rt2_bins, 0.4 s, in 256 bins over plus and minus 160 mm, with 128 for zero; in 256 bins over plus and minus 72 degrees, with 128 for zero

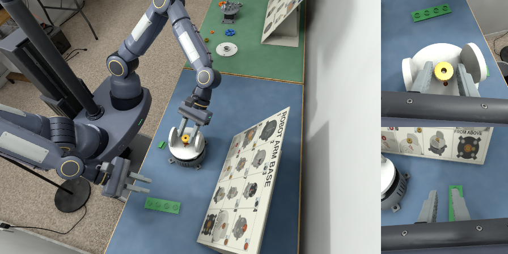R 445 -218 137, 74 27 -62, 35 -94 0, 22. L 472 1 118, -12 -69 -71, -99 17 0, 37. Base. Camera 728 -330 813, -31 45 -84, 89 45 -9

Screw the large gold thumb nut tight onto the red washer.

0 128 128 128 128 128 128 205 128 126 128 148 125 134 169 128 128 128
